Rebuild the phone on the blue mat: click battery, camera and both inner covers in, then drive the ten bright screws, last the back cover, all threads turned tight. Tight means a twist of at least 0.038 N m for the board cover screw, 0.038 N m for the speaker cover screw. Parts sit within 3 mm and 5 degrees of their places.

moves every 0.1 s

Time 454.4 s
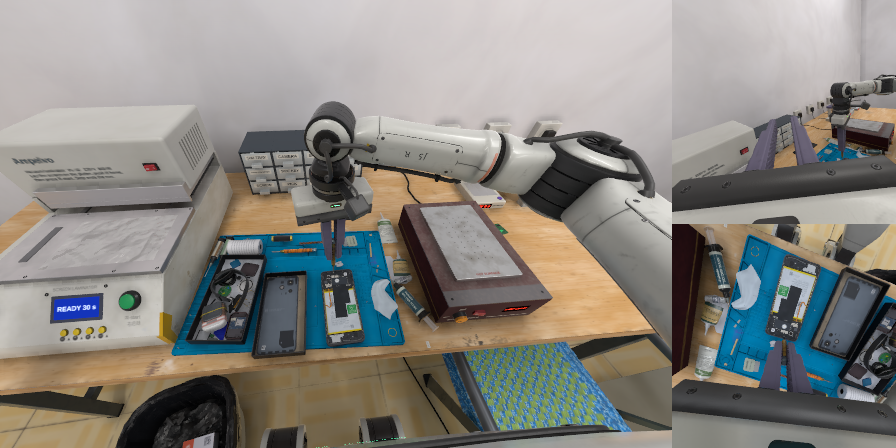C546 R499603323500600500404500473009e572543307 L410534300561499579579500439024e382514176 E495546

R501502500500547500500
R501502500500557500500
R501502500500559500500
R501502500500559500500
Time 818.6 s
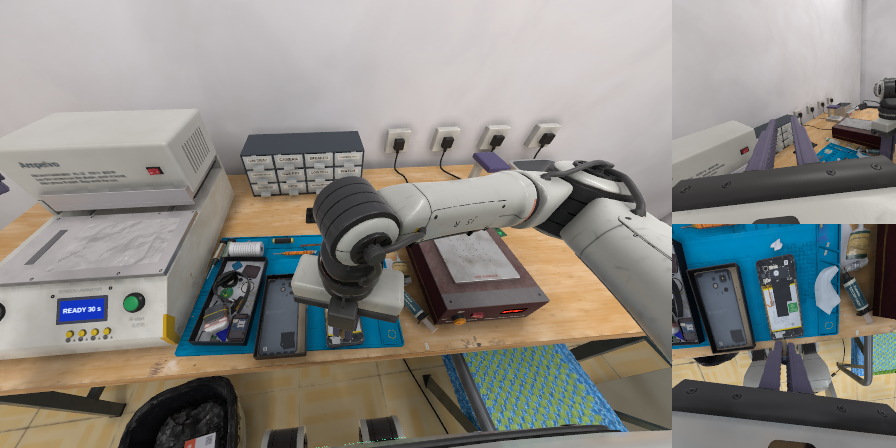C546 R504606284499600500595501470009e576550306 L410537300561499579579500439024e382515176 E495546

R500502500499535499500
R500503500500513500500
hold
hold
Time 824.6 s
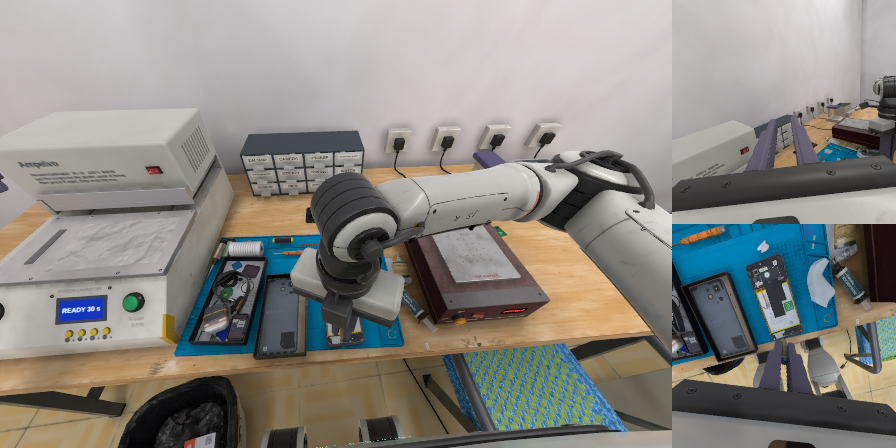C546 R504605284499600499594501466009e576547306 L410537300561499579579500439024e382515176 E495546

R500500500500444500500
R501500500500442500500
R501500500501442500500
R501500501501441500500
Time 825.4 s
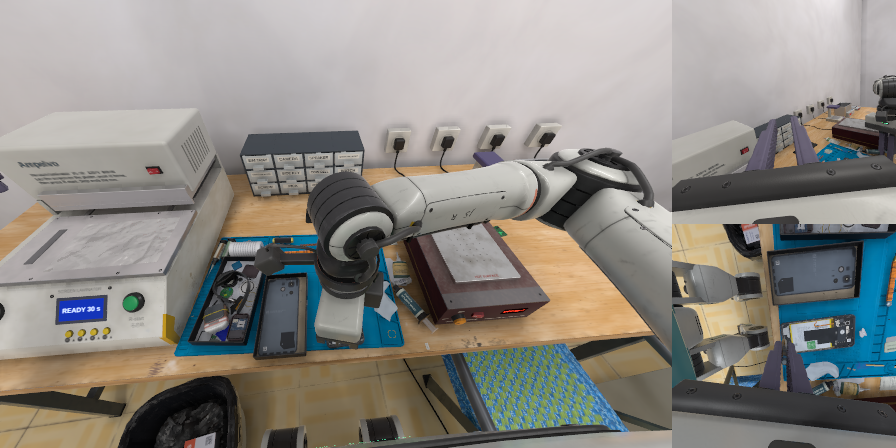C546 R504605285501600500505500600009e575546306 L410537300561499579579500439024e382515176 E495546

R500500501500441500500
R500500500500441500500
R500500500500442500500
R499500500500442500500
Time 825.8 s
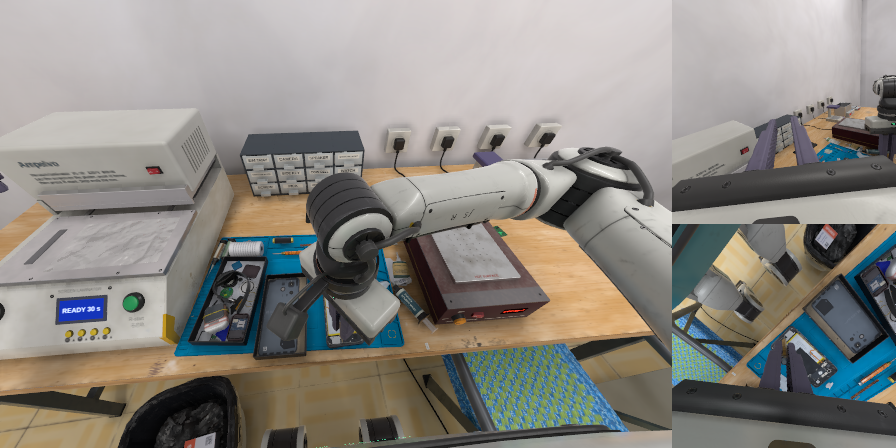C546 R504605285501600500425501567009e575546306 L410537300561499579579500439024e382515176 E495546

R499500501500442500500
R500500500500441500500
R500500500500441500500
R499500500500442500500
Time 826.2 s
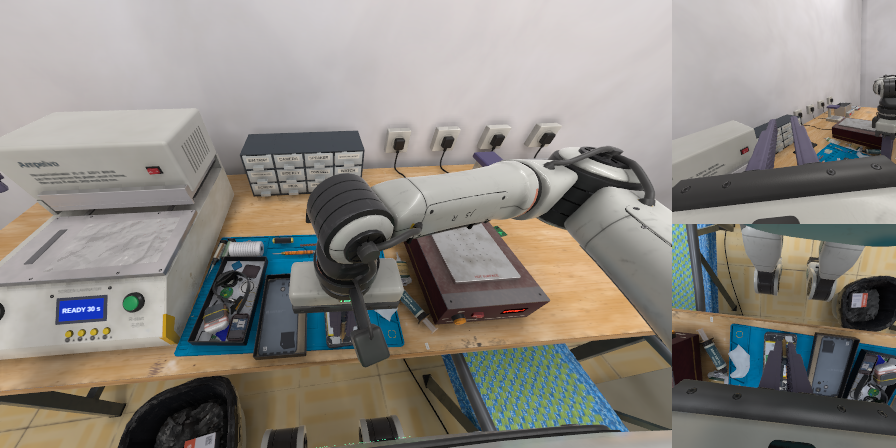C546 R504605285500600501401500483009e575546306 L410537300561499579579500439024e382515176 E495546

R499500500500442500500
R500500500500442500500
R500500500500442500500
R500500499500445500500
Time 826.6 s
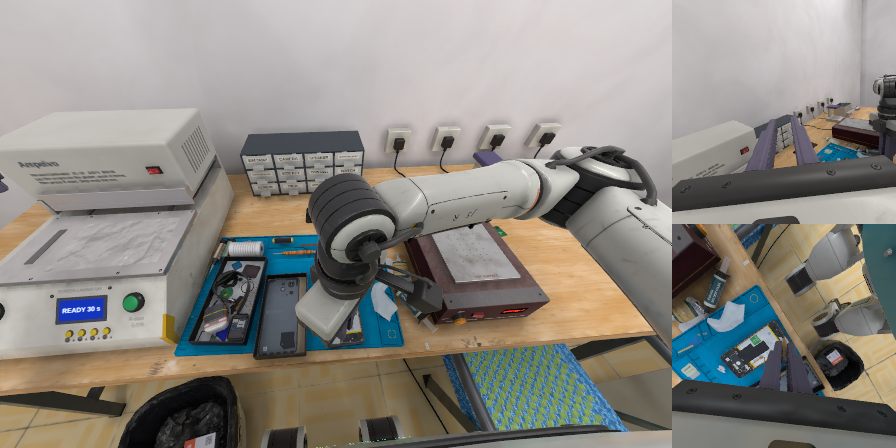C546 R504605285500600500450500414009e575546306 L410537300561499579579500439024e382515176 E495546

R500502499500466500500
R501503499501492500500
R501502500500523500500
R501502501500547500500
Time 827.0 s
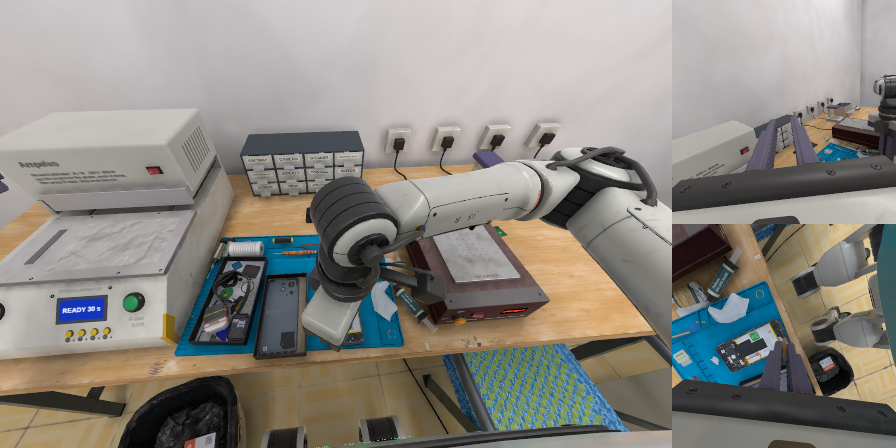C546 R504606285499600501446500416009e576546306 L410537300561499579579500439024e382515176 E495546

R501502501500558500500
R500502500500560500500e498500500
R500502500499559500500
R501502500499559500500
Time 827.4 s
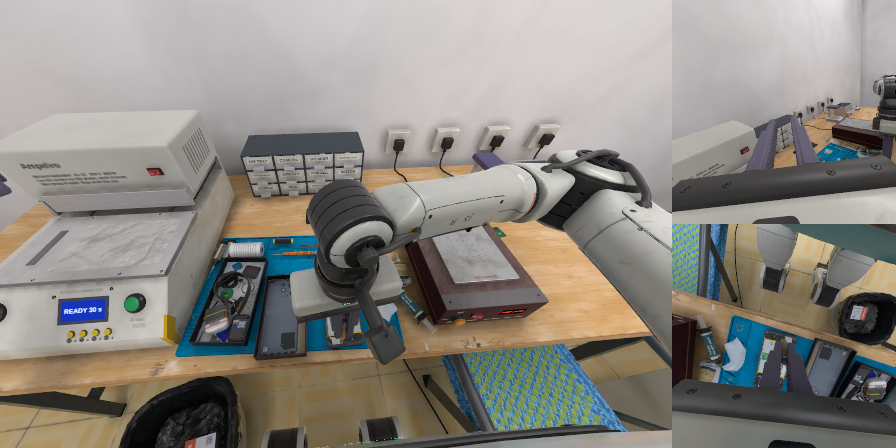C546 R504606285500600501401500489009e575547306 L410538300561499579579500439024e382515177 E495546

R501502500500560500500
R501502500500560500500
R501502499500559500500
R501502499500559500500
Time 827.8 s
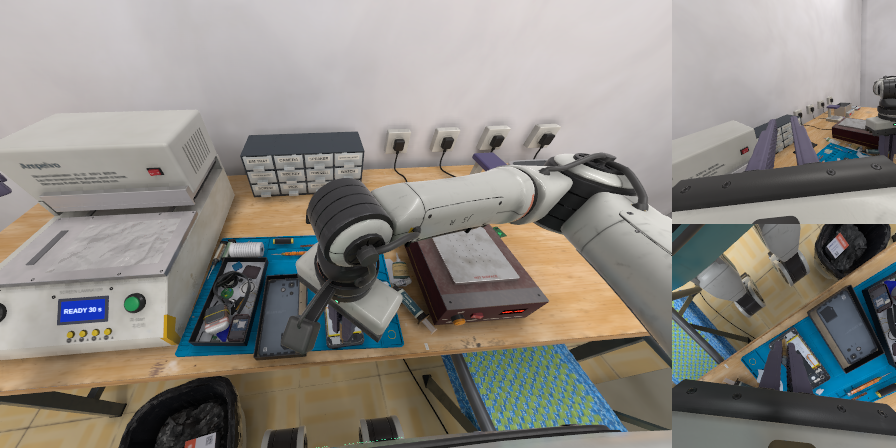C546 R504606285501600500429500570009e575548306 L410537300561499579579500439024e382515177 E495546

R501502500500560500500e500499500
R500502500500560500500
R500502500500560500500
R501502499500559500500
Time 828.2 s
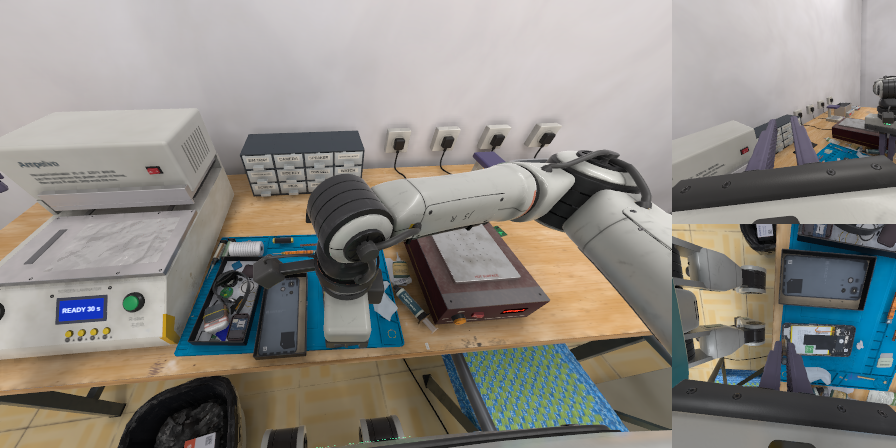C546 R504605285501600500499500600009e575547306 L410537300561499579579500439024e382515176 E495546

R501502499500559500500
R500502499500560500500
R500502500499560500500
R500502500499559500500
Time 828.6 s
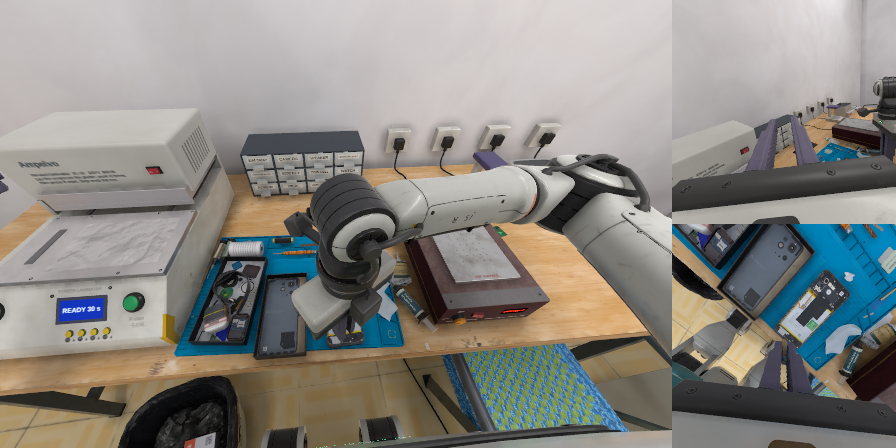C546 R504606285500600499584501554009e576548306 L410537300561499579579500439024e382515176 E495546

R500502499500559500500
R500503499500560500500
R500503499500560500500
R500502500499555500500
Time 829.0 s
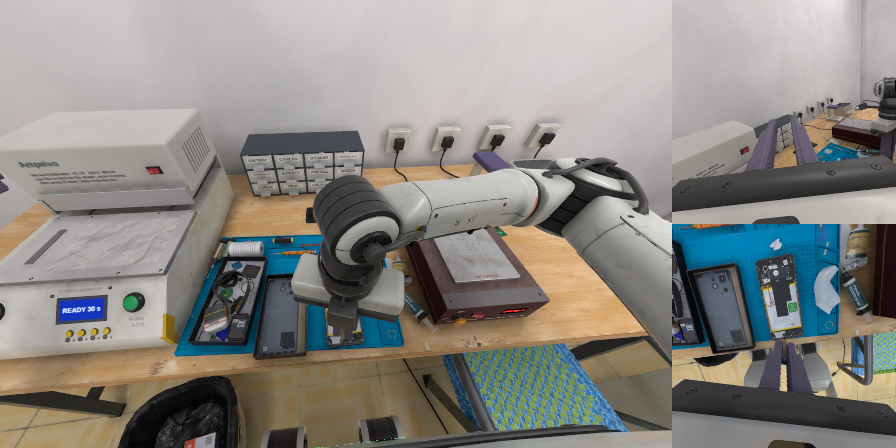C546 R504606284499600500595501470009e576549306 L410537300561499579579500439024e382515176 E495546

R500502500499534499500
R500503500500513499500
hold
hold
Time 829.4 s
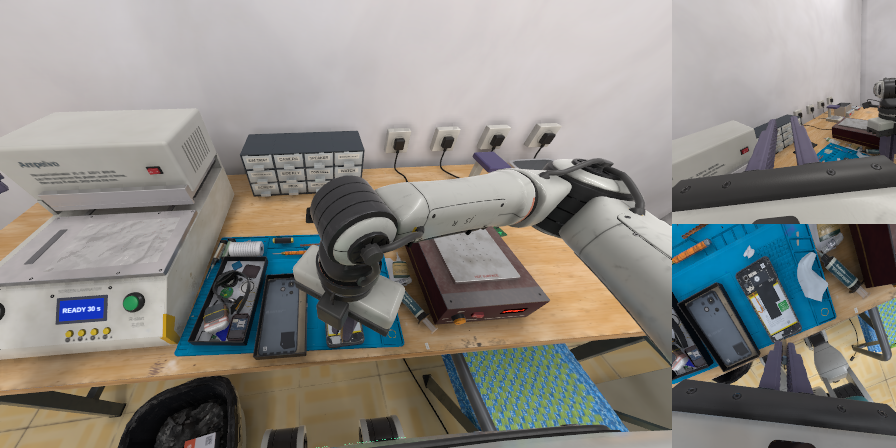C546 R504606284499600500588501452009e575549306 L410537300561499579579500439024e382515176 E495546

R501500500499493500500
R501495500499486500500
R500480501500487500500e501482502
R500466502500488500500e501465503
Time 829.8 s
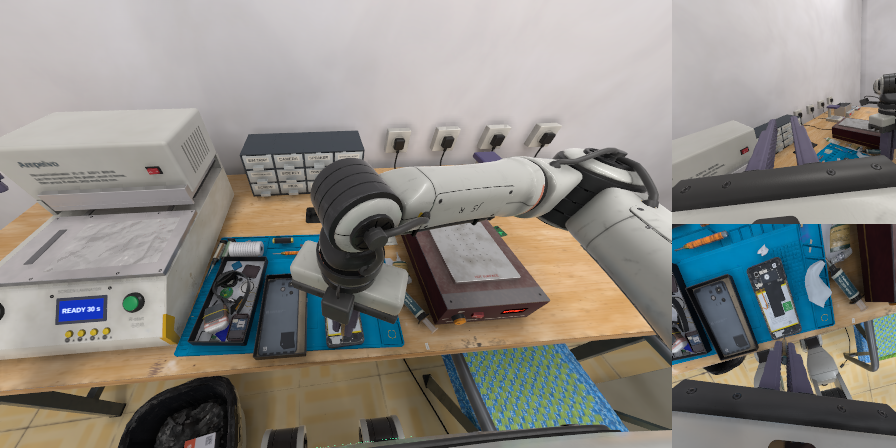C546 R504600284499600499595501467009e576546306 L410537300561499579579500439024e382515176 E495546

R501464504500473500500e502467500 Le500500500
R503468507500454500500e504470498 L504500500500501500503
R504471508500445500500e504474497 L526503501500508500500
R504472508500444500500e504475496 L550507501500514500500
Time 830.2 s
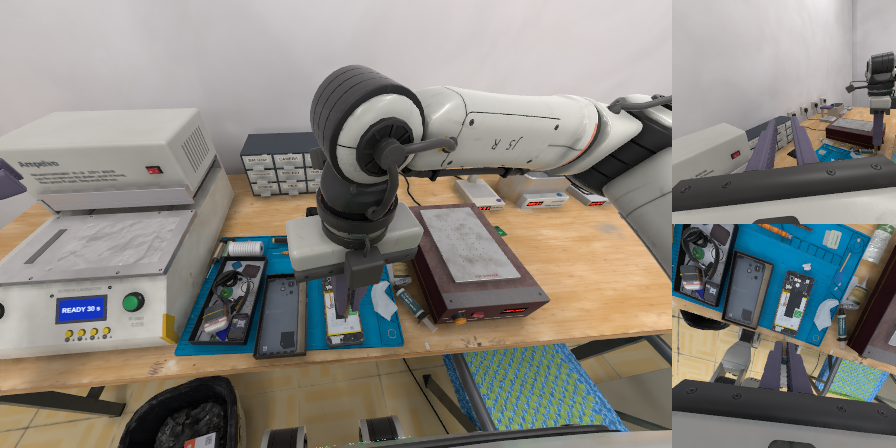C546 R505587287500600499597501525009e577532306 L415537300565499576576500435024e380515178 E495546

R504473510500444500500e505474495 L560509501500517500500
R504472510500443500500e503478495 L561509500500518500500
R503472509500443500500e503477494 L560509500500518500500
R503472509500444499500e501480495 L559509500500517500500
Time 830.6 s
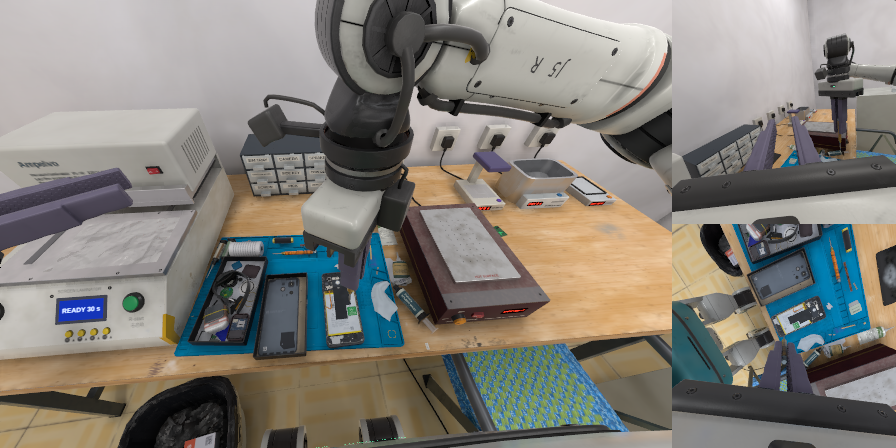C546 R507574291500600499545501590009e579522303 L442541301583499556556500417027e371522192 E495546

R503472509500444499500e500482495 L559509500500517500500
R503472509500443500500e501483494 L559509500500517500500
R504473509500444500500e501484494 L557508500500517500500
R503473509500446500500e501484494 L555508499500517500500
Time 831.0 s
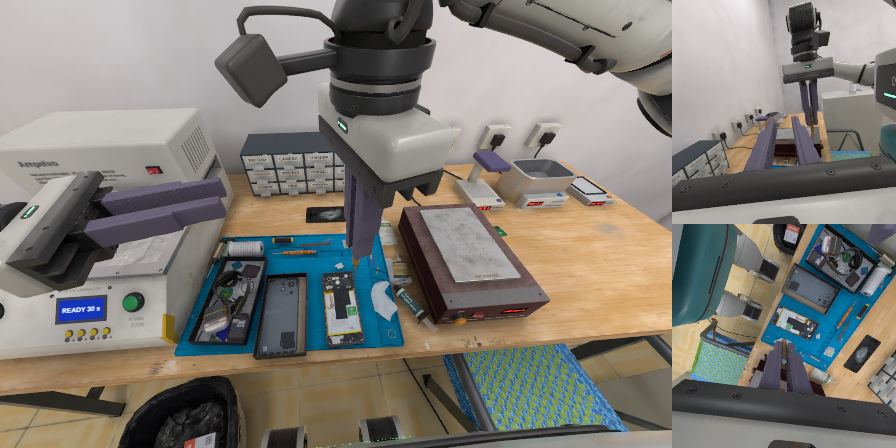C546 R508560296501600500453500588009e580514301 L471545301596499529529501404027e364540216 E495546

R503473509500446500500e501482493 L554508500499516500500
R503474509500446500500e500485494 L554509501499516501500
R503476508501450499500e501483492 L556509500500517501500
R502479507501456500500e503477487 L556509499500517501500
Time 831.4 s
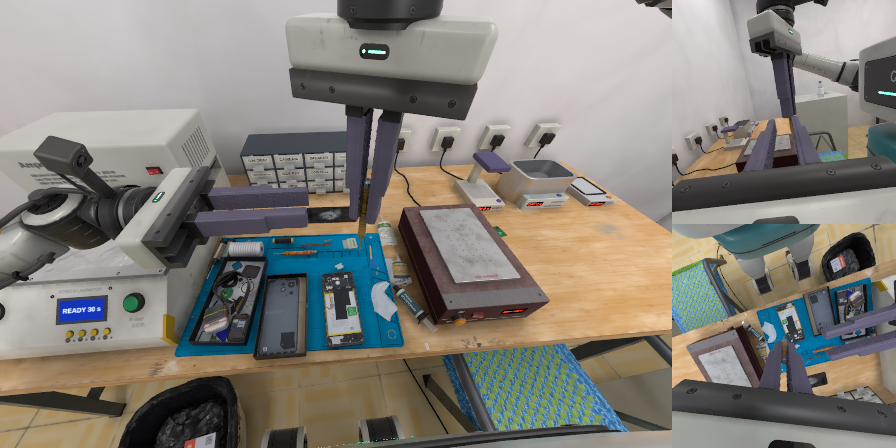C546 R509549299501600502405501530009e580507298 L495549301600499503503500400027e371559245 E495546

R502484504500467500500e504478486 L544506499500511501500
R502490503500479500500e503484490 L529504500
R500495501500490500500e501492495 L518502501
R500498500 L514501500
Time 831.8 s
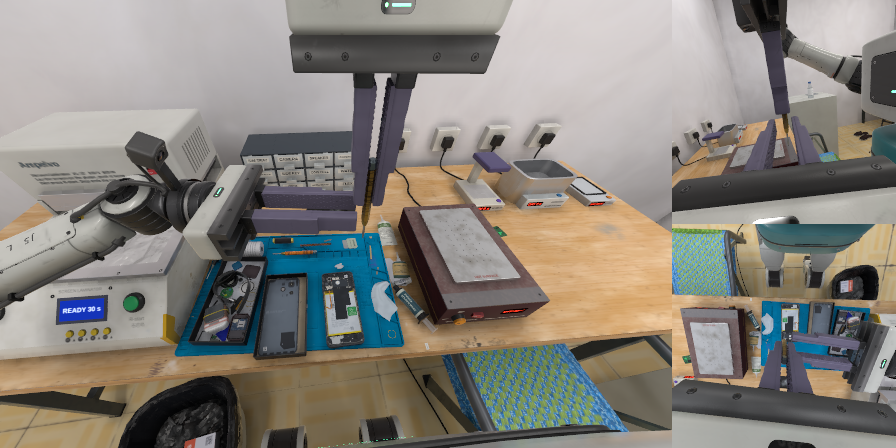C546 R510545300500600501400500503009e581500294 L508550301600499496496501400027e380563260 E495546

L511501500
L507501500500500500473
L503500500
hold
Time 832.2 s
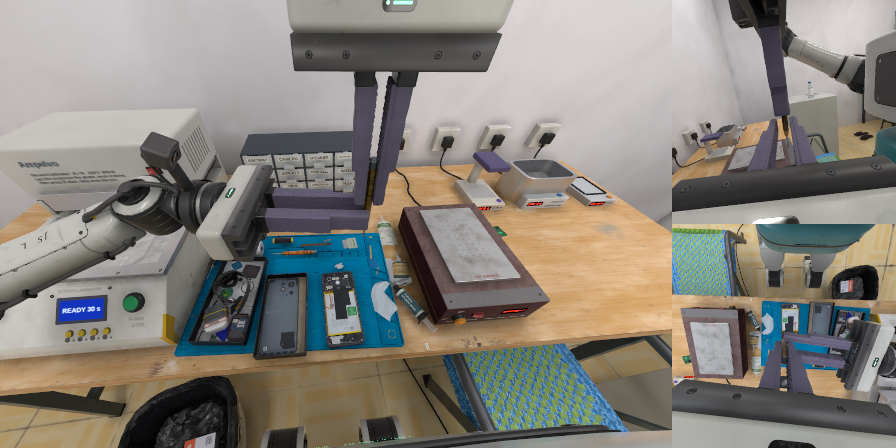C546 R510545301500600502400500503009e581500293 L511550300600499496496501400011e381563262 E495546

hold
hold
hold
R499500499501499500531
hold
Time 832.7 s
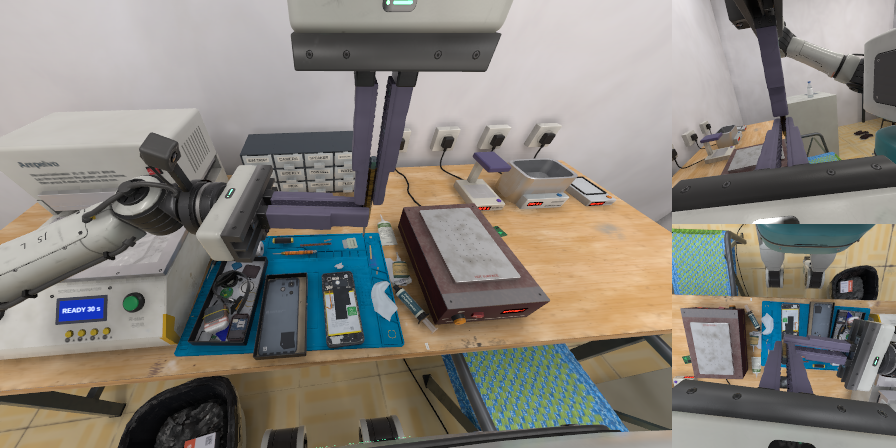C546 R510545301500600501400500503009e581500293 L511550300600499496496502400008e381563262 E495546

hold
hold
hold
hold
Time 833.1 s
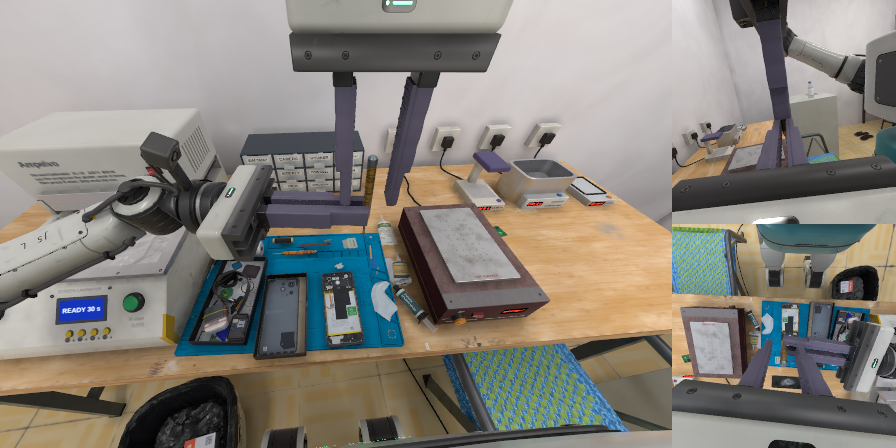C546 R510545300500600502400500502040e581500293 L511550301600499496496501400008e381563262 E495546

R500500502
R501500514e499495497
R501500528499500500500e497494497
R501499533e495493497
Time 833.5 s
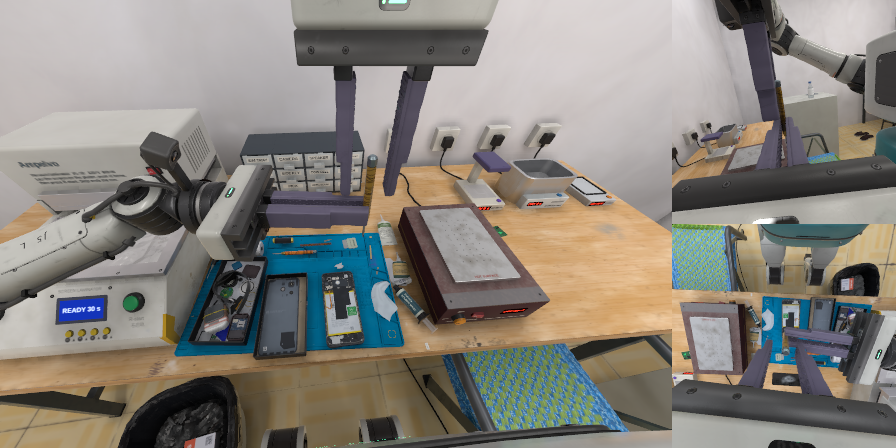C546 R510545305500600502400500502040e581498293 L510550301600499496496501400008e381563262 E495546

R502499531e494494498
R501499522e495497500
R500500514
R500500507
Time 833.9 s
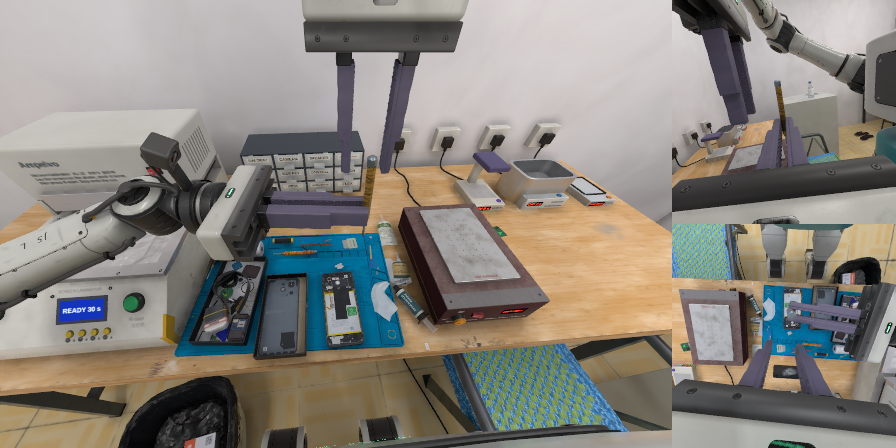C546 R510545316500600501400500502040e579497293 L510550301600499496496501400008e381563262 E495546

hold
R500500500500501500500
hold
R501500500500501500472 L500502501500500501500
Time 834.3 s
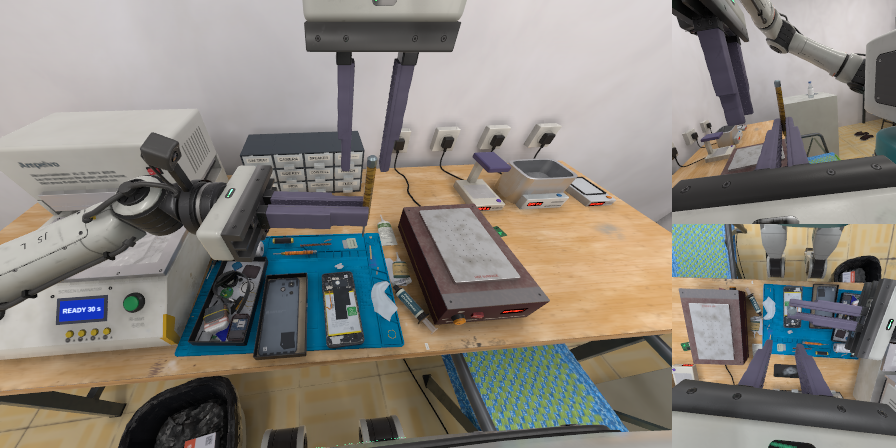C546 R510545317500600501400500503040e579497293 L510550301600499496496501400008e381563262 E495546

R508500498500513500500 L497521507500500510500
R518501495500530500500 L492546515499500520500
R523502493500538500500 L489559519499499527500
R524503493500539500500e522493486 L487561520500499529500
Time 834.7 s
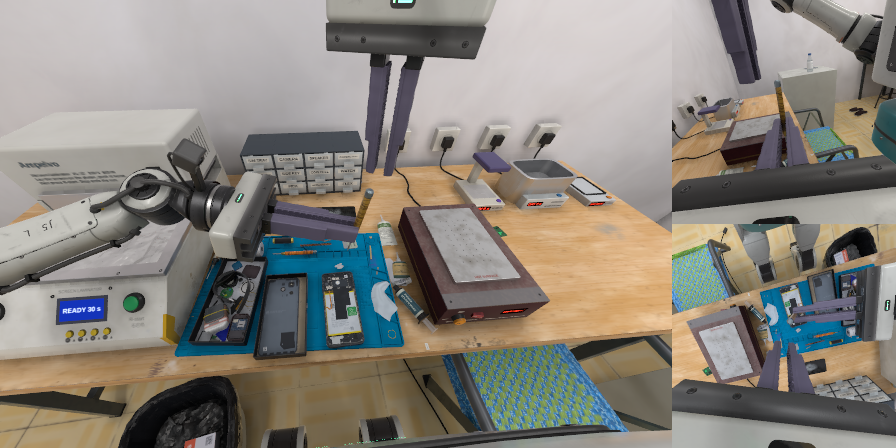C546 R517546316501600501408500539012e585496290 L508567306597524497497499400008e381556265 E495546

R524502493500540500500e521493484 L485560521500499531500
R523502493500540500500e520495485 L484560522499499532500e517467525
R523502493499539500500e520496485 L483559523500499534500
R524502494499540500500e520496484 L480557525500498536500
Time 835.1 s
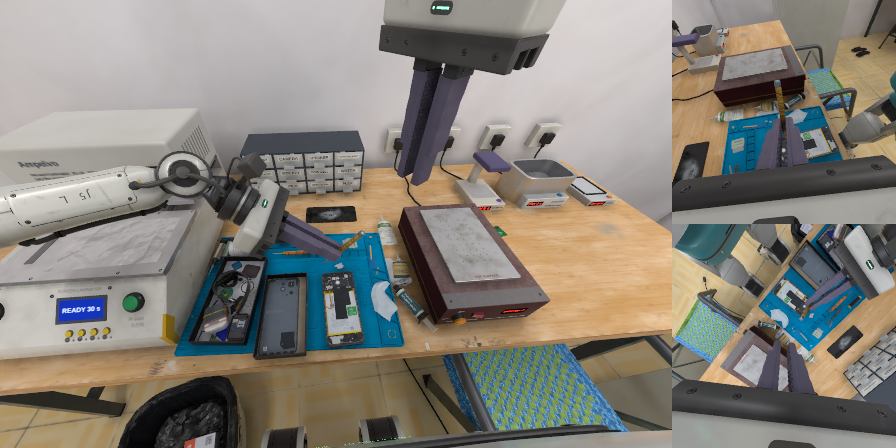C546 R527546313501600500447500585012e594494283 L501593316575566497499496400008e389542275 E495546

R524502494500540500500e520497484 L477551527501498538500
R523502493500539500500e519498483 L476544529501498540500
R523502493500539500500e518498483 L475532529501497541500
R524502493500540500500e518499483 L475521528502497540500
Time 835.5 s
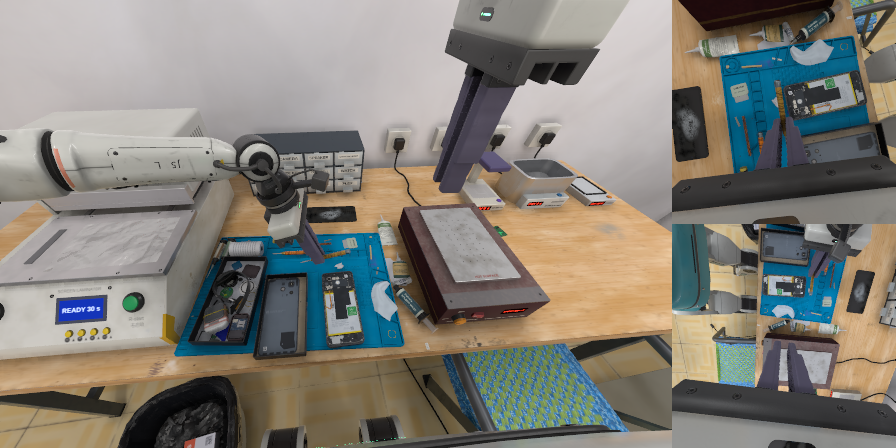C546 R536547310500600500497500600012e603493275 L491612327532595498503497400008e412529290 E495546

R524502493500540500500e517500482 L483516518502499527500
R523503493500540500500e516501482 L495518506501500510500
R522502493500539500500e516502482 L500519500
R523502493499539500500e515502482 L501517498
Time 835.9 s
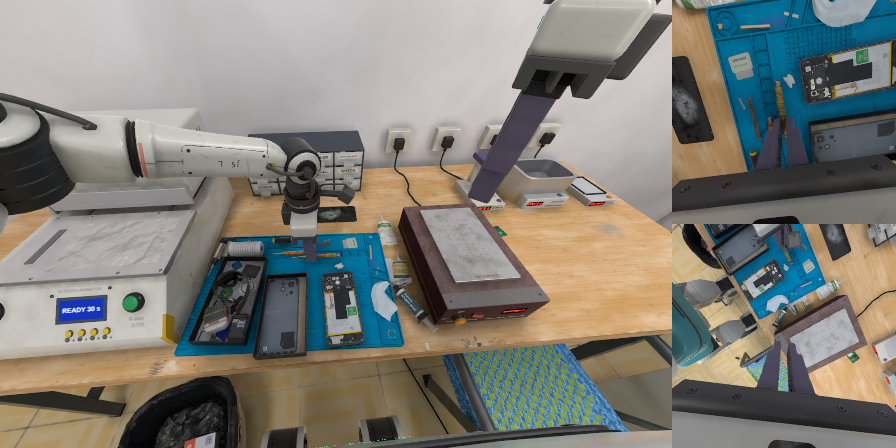C546 R548548307500600500561500579012e611493267 L485620333500600500506500400008e426529294 E495546

R524502493499540500500 L502511499
R523502493500539499500e516510488 L501506499
R521502494500535499500e515512491 L500503499
R518502495500530500500e512511493 L500502500500500500510
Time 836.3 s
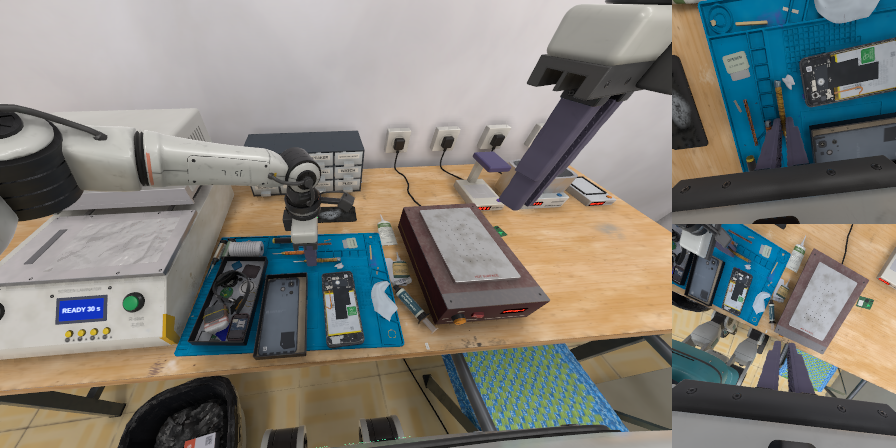C546 R557549304499600499592501538012e618497261 L485624333501600500506500400008e426530294 E495546

R511501498500519499500e508508496 L500502500500500500505
R504500499500507499500
R500500500
hold
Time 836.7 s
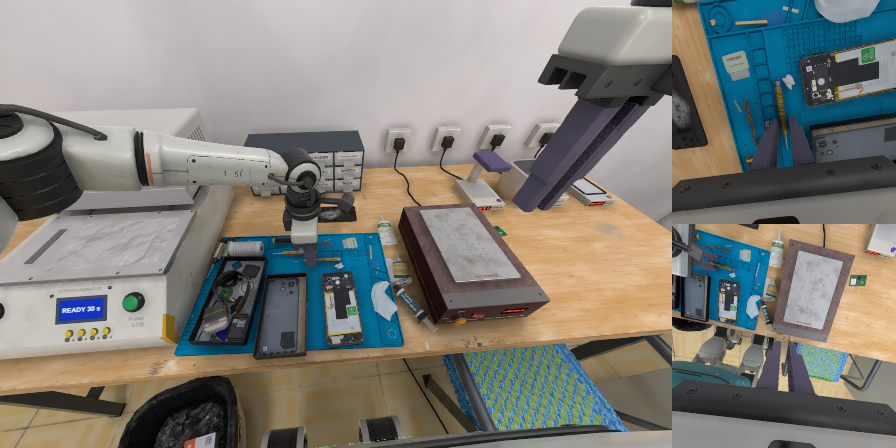C546 R561550303500600500599500515012e620499260 L485624333501600500506500400018e426530294 E495546

hold
hold
R502500500500504500500 L501499499
R504500499500507500500 L501494499
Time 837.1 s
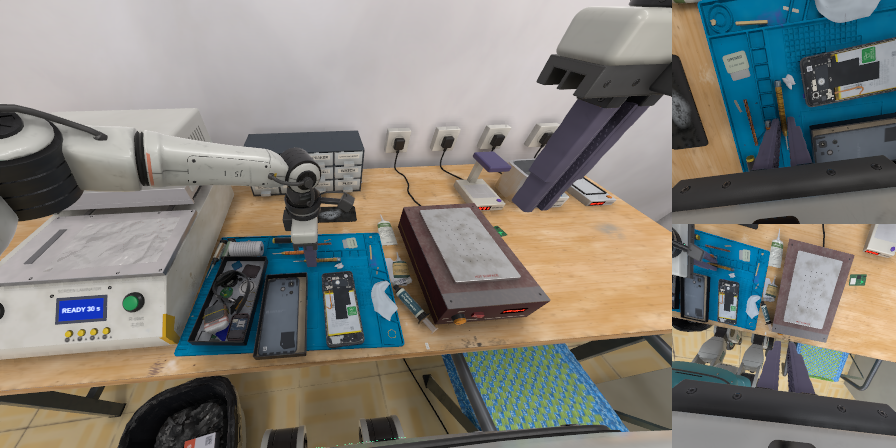C546 R561550303500600499599500515012e621499260 L485624333501600501506501400013e426530294 E495546

R504500499500506500500 L501485500
L500476500
L499462500
L499447500
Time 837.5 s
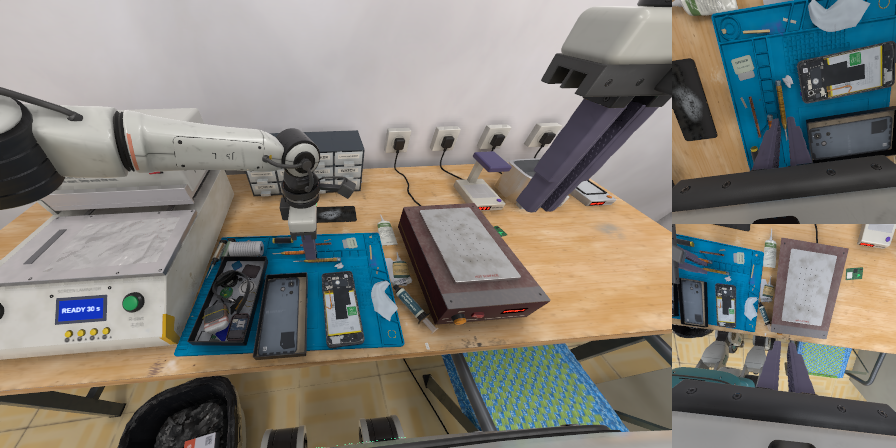C546 R562550303500600499600500508012e621499259 L485613333501600501506501400013e424525293 E495546

L493440497501494500500
R498501500 L483441492504487499500
R482512499 L473446488507480497500e463464473
R462526499 L465452485510474496500
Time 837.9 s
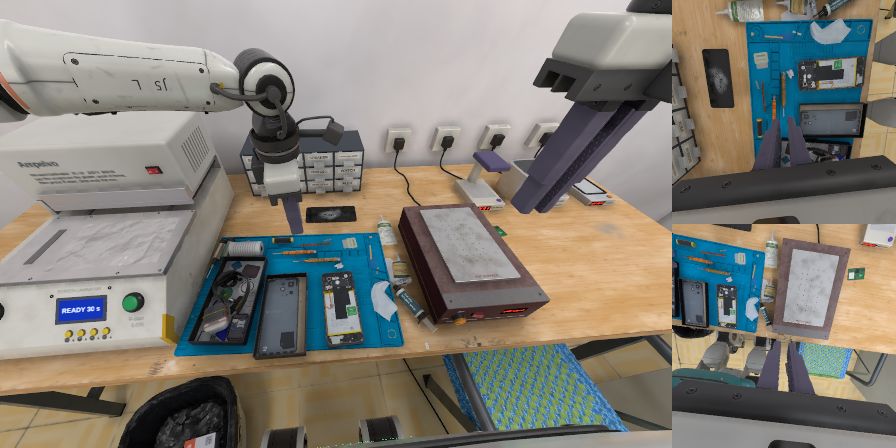C546 R561550303500600500600500508012e620498261 L480590331502600506519505402013e413510285 E495546

R451534499 L461455484510471496500
R449535499e468485527 L460455484510470497500
R449535499500500501500e464485527 L461455483510470497500
R449535499 L461455483510470497500
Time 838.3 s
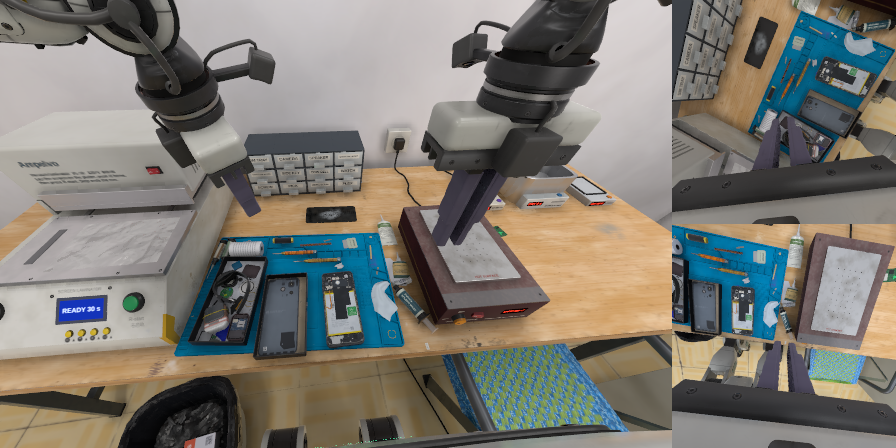C546 R537567302501600499600499508012e605492273 L461567322501597526564519426013e396499266 E495546

R449534499 L460455484510470497500
R449534499 L460454484511470496500
R448535499 L460454484511471496500e483490460
R448535500 L460455484510471497500e489490464
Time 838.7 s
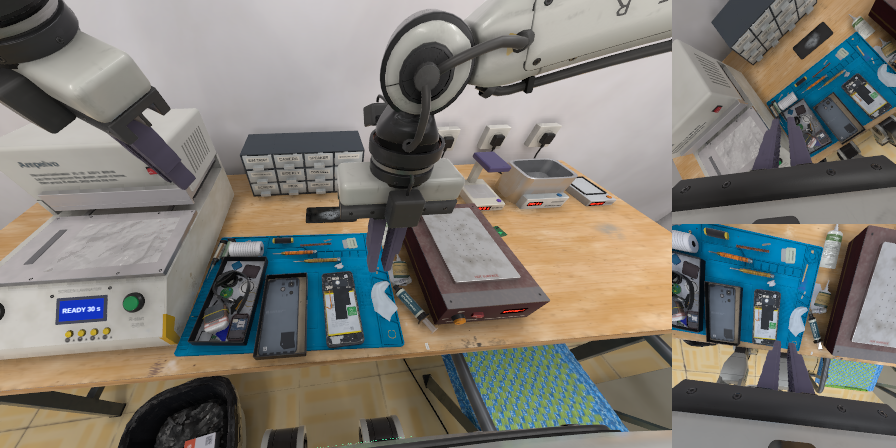C546 R515583301501600499600499508012e584491286 L444547315492591541591523465013e386494248 E495546

R449535500 L464458485509472498500e493493471
R449535500 L469464487508476498500e496495477
R450535500 L477473491506482498500
R454537500 L485483495503489499500
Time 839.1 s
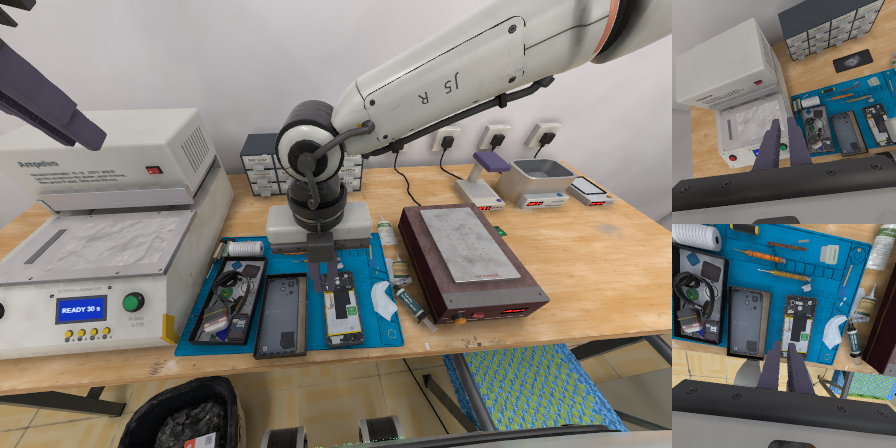C546 R493598300501600499600499508012e559497295 L430531309481586547598521502013e383492237 E495546

R469536501 L492492498501495500500
R486533501
R496524501e489509503
R499515501e494504501
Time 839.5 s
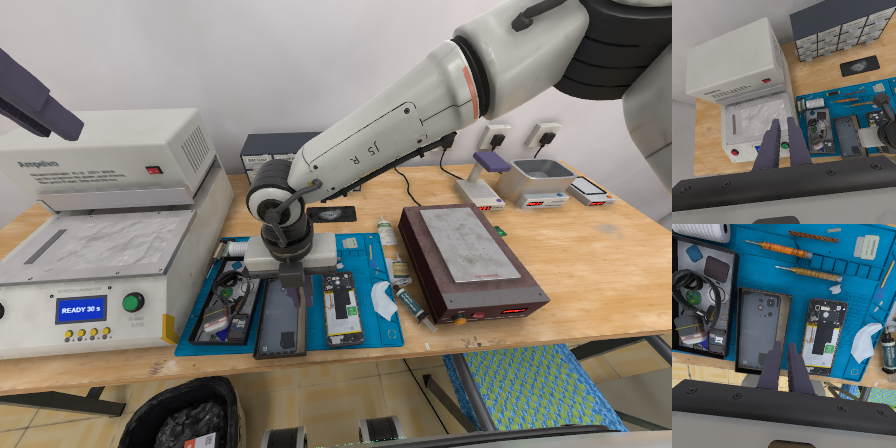C546 R485612300500600499600500508012e548504297 L428528308479586547598521507013e383492236 E495546

R500507501
hold
R500500500
hold
hold
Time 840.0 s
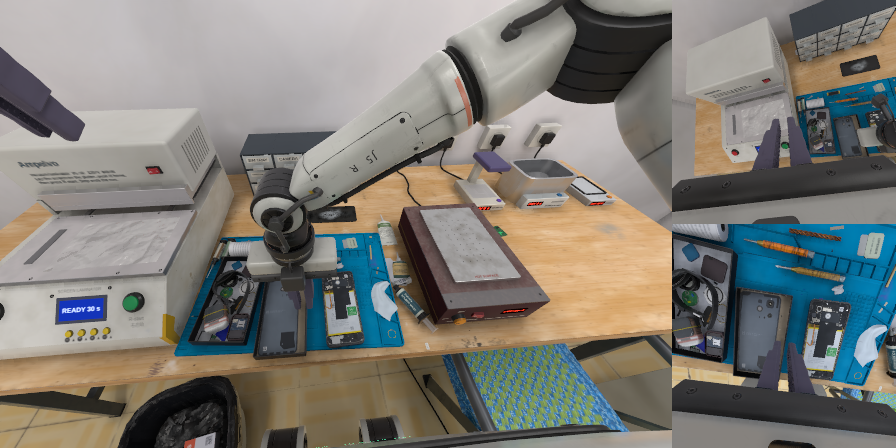C546 R485614300500600499600500508012e547505298 L428529308478586547598521507013e383492236 E495546

R500506501
R501514501 L501500499
R501515501
R501512501
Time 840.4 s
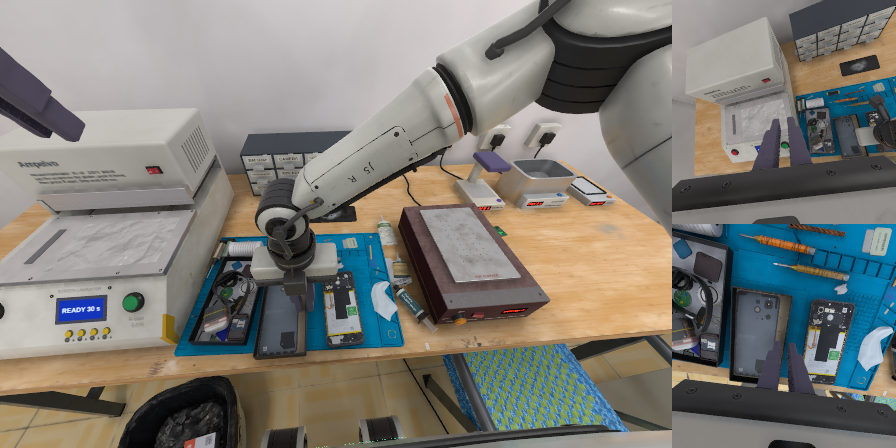C546 R485618301500600499600500508012e546507299 L429529308479586547598521507013e383492236 E495546

R501510500
R500508500
R499505500
R500503500500500500494
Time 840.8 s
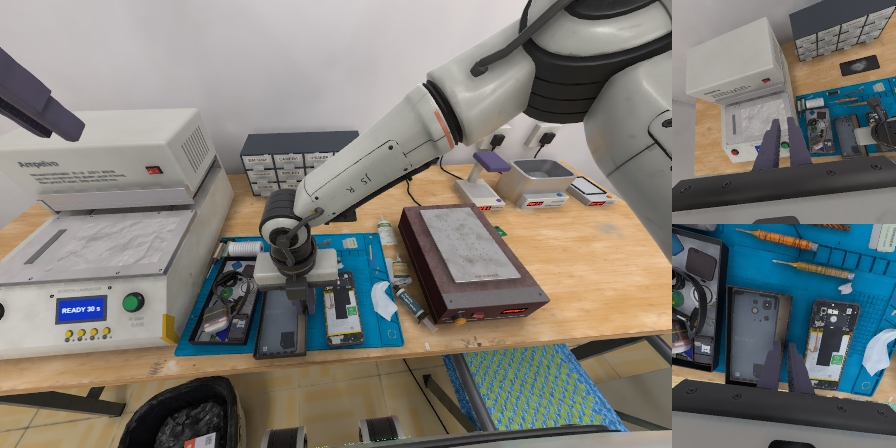C546 R485622301500600499600500508012e545509299 L429529308479586547598521507013e383492236 E495546

hold
hold
hold
hold
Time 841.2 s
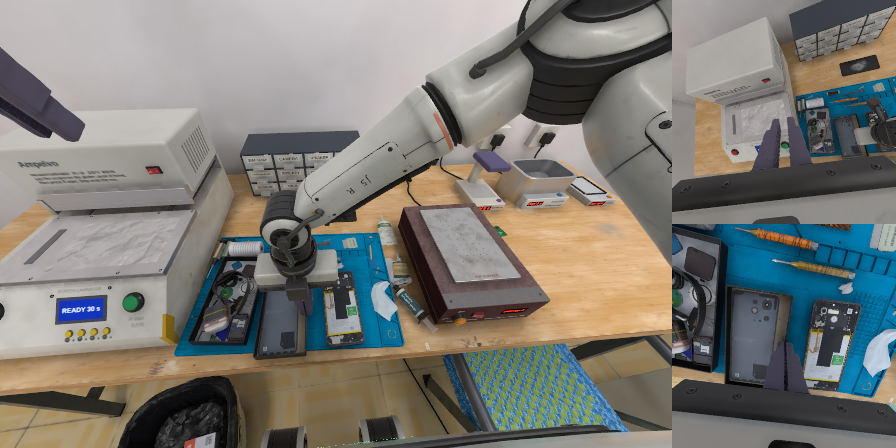C546 R485622301500600499600500508002e545509299 L429529308479586547598521507013e383492236 E495546

R500500501500500505500
R500500501499500511500
R501500500499500515500
R500499499499500515500
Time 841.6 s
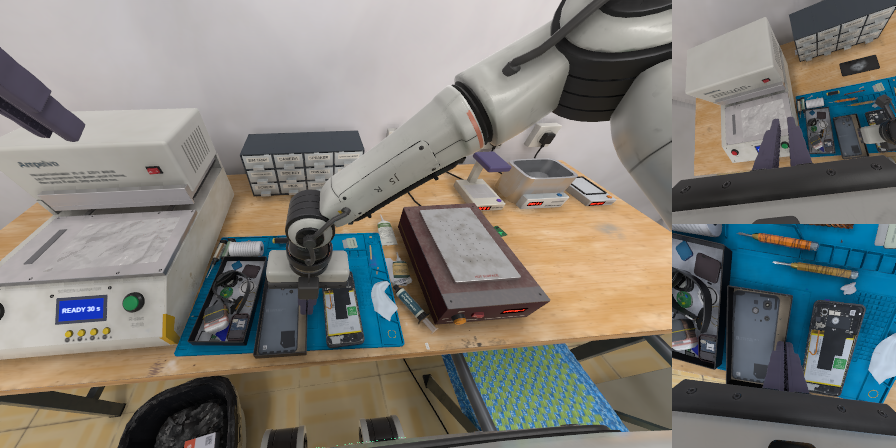C546 R485622301489599498599511508003e554509301 L429529308479586547598521507013e383492236 E495546

R500490499499500512500
R500479500499500510500 L500500500500499500500
R498472501499500510500 L500500500
R496470501499500510500
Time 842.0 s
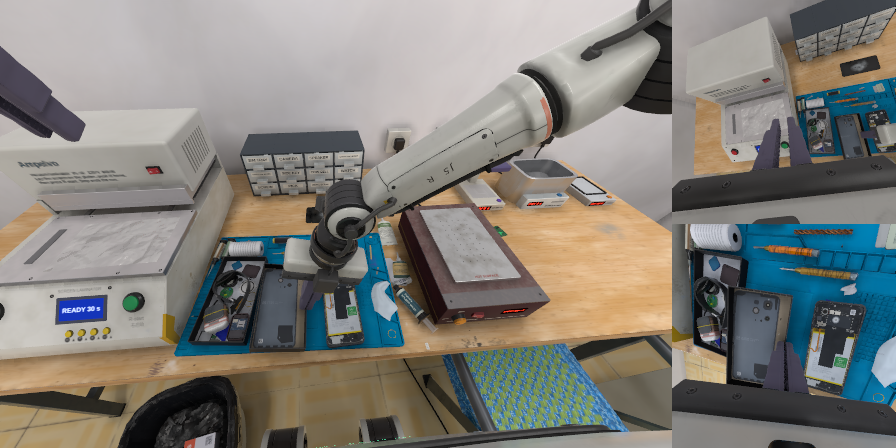C546 R485616301470595497595530508003e567507300 L429529308478586547598521507013e384492236 E495546

R489465504499500515500
R482459507498500521500
R479456508498500524500
R478455508498500524500
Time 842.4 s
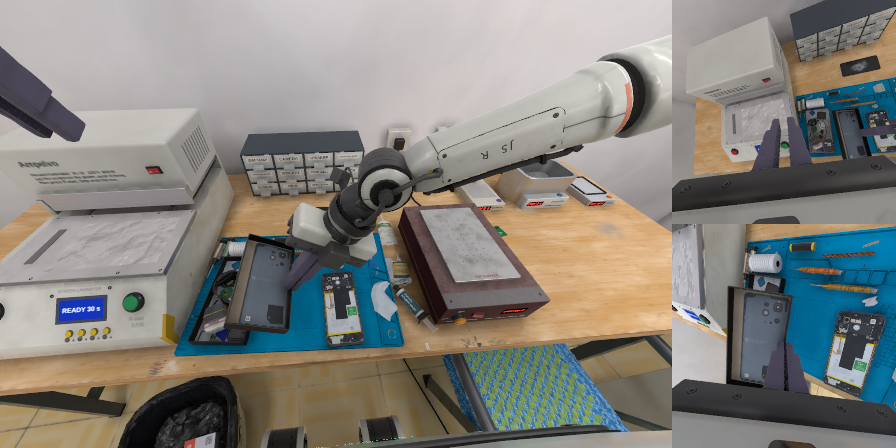C546 R478597303443582495582557507002e585511298 L429529308478586547598521507013e383492236 E495546

R479458508498500524500
R481462508498500524500
R483466507498500525500
R483467507499500525500
